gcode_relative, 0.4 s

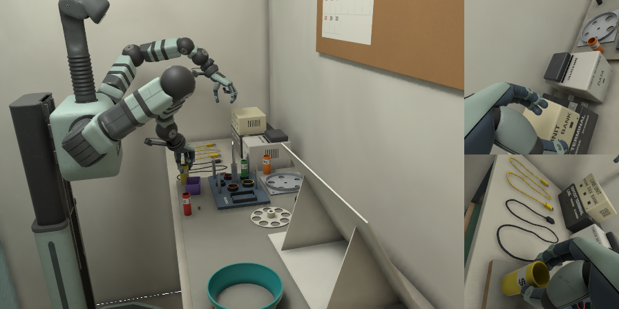R 336 56 74, 0 0 -100, 61 79 1, 23, tips 13 21 104, 20 58 106, 5 56 104, -8 34 53. L 536 327 247, 1 1 -100, -90 43 -1, 48, tips 12 -9 104, 20 -70 105, 5 -70 105, -8 -34 55. Base. Camera 280 -1307 620, 16 92 -35, 98 -18 -5

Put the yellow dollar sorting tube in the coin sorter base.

T1 G91 G1 X2.0 Y-2.2 Z15.4 A0.0 B0.0 C0.0 S8.8
T1 M100 (ring) 0.0 0.1 -3.0
T2 G91 G1 X0.0 Y0.0 Z0.0 A0.0 B0.0 C0.0 S48.4
